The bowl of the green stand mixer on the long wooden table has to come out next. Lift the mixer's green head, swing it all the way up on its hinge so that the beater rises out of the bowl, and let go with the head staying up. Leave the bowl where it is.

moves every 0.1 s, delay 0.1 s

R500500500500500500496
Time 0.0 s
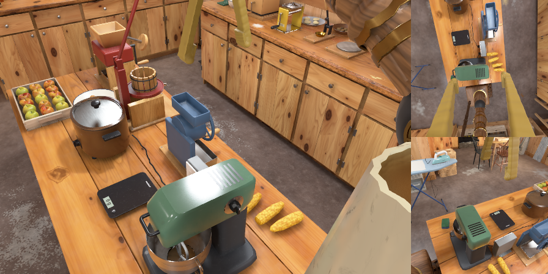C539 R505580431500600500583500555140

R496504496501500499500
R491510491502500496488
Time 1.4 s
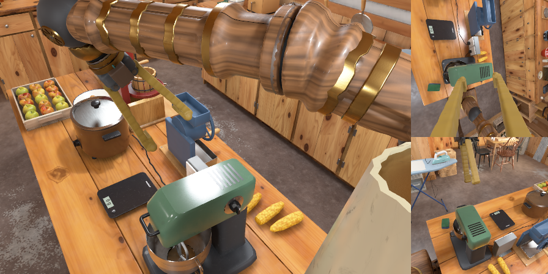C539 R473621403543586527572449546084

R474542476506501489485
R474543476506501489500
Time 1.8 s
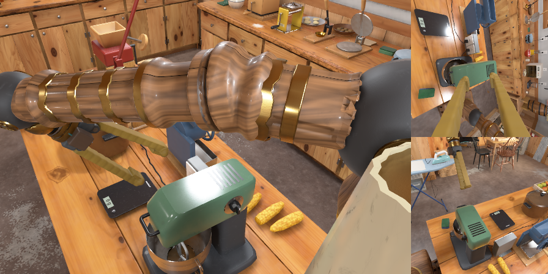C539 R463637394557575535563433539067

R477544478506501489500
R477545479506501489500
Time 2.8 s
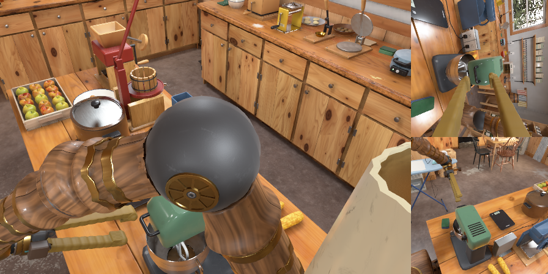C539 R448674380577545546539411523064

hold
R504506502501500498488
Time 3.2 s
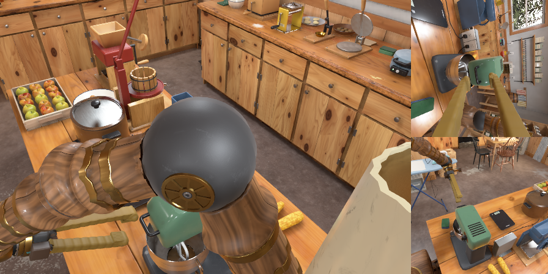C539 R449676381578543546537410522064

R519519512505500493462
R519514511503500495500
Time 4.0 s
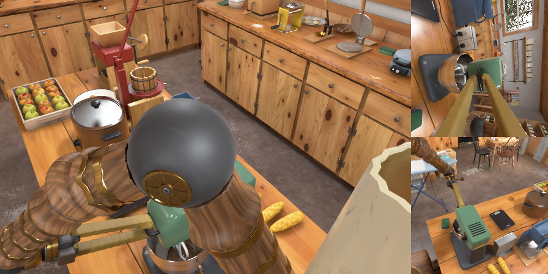C539 R458684387581534547530406518010

hold
R501494500499500502500
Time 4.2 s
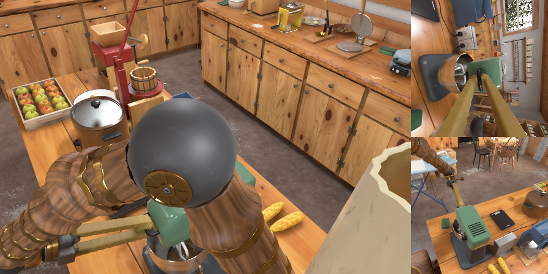C539 R458684387581534547530406518008

R502487501498500504500
R505477503496500507500
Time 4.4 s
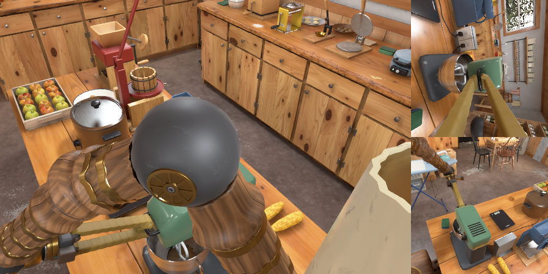C539 R458683387580537547531407519008

R507469504495500510500
R511461506493500513500
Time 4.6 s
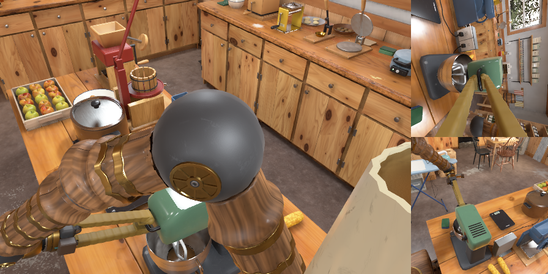C539 R459678388578543545537410522008

R515457509492500514500
R519455511492500515500
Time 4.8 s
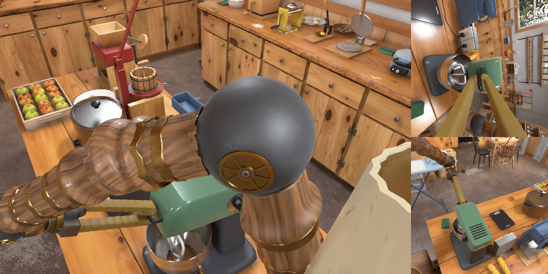C539 R462670389573553542546416527008

R522455513492500516500
R525457514491500516500
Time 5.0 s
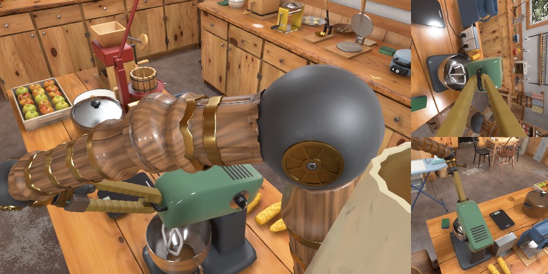C539 R466661391566565538556424533008

R527459516491500516500
R529462517492500515500
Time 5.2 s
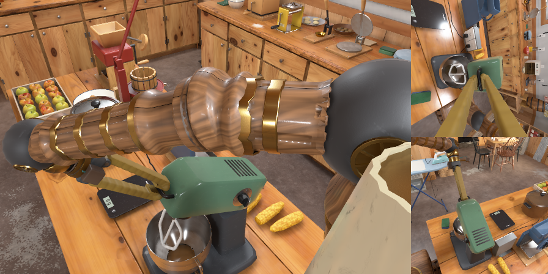C539 R472650395555578531567437540008

R530466517493500514500
R529471516494500513500
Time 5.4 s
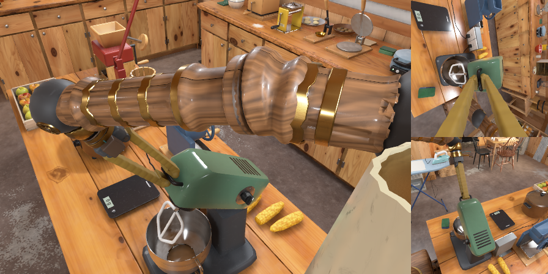C539 R477644398548584527572445543008

R527475516494500512500
R523481513496500509500
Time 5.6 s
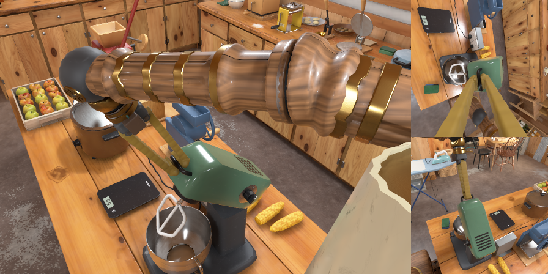C539 R482638401539589522577455545008

R519486511497500506500
R514490508498500504500
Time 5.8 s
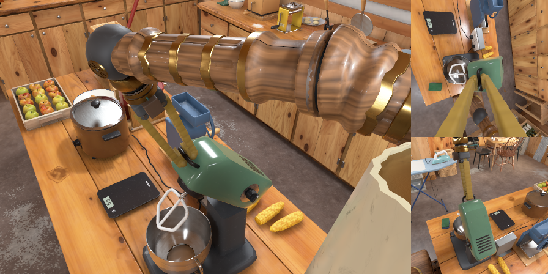C539 R487635404533593519580462547008

R509494505499500503516
R505497503500500501500
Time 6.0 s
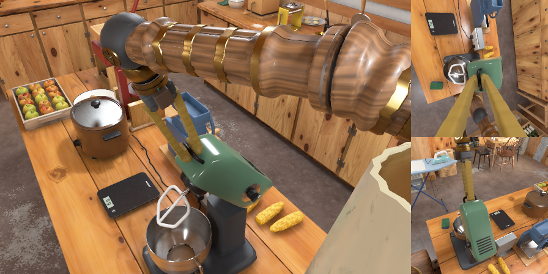C539 R489633405529594517581466548008

R503498501500501500500
R503498501
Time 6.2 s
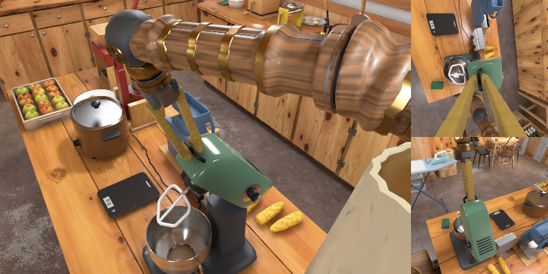C539 R490633406528594517581467548010

hold
hold
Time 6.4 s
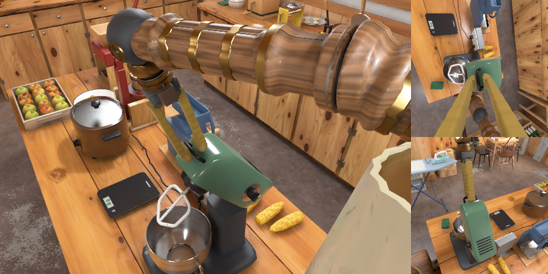C539 R491632406529594517582467547023

hold
hold
